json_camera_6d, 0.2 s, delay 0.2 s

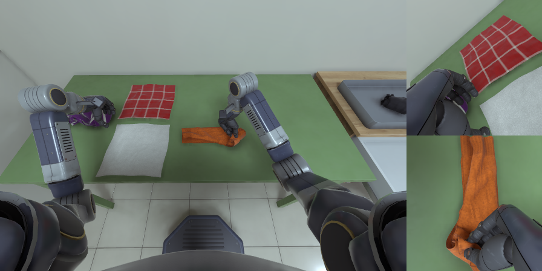R 127 -3 662, 44 74 51, -67 -11 74, 0, tips 15 37 124, 20 53 126, 2 49 126, -13 47 122, -28 49 110. L -374 -68 622, 0 56 83, 0 83 -56, 52, tips 15 -14 124, 21 -80 125, 4 -80 125, -13 -81 122, -27 -83 109. Base. Head 0 56. Camera 1411, 0 -56 -83
{"right": {"position": [0.127, -0.003, 0.662], "rotation": [-0.599, 0.666, -0.444, -0.669, -0.111, 0.735], "gripper": 0.000, "thumb": [0.015, 0.037, 0.124], "index": [0.020, 0.053, 0.126], "middle": [0.002, 0.049, 0.126], "ring": [-0.013, 0.047, 0.122], "little": [-0.028, 0.049, 0.110]}, "left": {"position": [-0.374, -0.068, 0.622], "rotation": [1.000, 0.000, -0.003, -0.002, 0.829, -0.559], "gripper": 0.052, "thumb": [0.015, -0.014, 0.124], "index": [0.021, -0.080, 0.125], "middle": [0.004, -0.080, 0.125], "ring": [-0.013, -0.081, 0.122], "little": [-0.027, -0.083, 0.109]}, "base": [0.000, 0.000, 0.000], "head": [-0.001, 0.978]}

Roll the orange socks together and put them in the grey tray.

{"right": {"position": [0.109, -0.008, 0.682], "rotation": [-0.522, 0.708, -0.475, -0.589, 0.103, 0.802], "gripper": 0.000, "thumb": [0.019, 0.071, 0.107], "index": [0.019, 0.031, 0.116], "middle": [0.005, 0.038, 0.120], "ring": [-0.013, 0.048, 0.122], "little": [-0.028, 0.050, 0.110]}, "left": {"position": [-0.374, -0.068, 0.622], "rotation": [1.000, 0.000, -0.004, -0.002, 0.829, -0.560], "gripper": 0.052, "thumb": [0.015, -0.013, 0.124], "index": [0.021, -0.081, 0.124], "middle": [0.004, -0.081, 0.125], "ring": [-0.013, -0.081, 0.121], "little": [-0.027, -0.083, 0.109]}, "base": [0.000, 0.000, 0.000], "head": [-0.001, 0.978]}
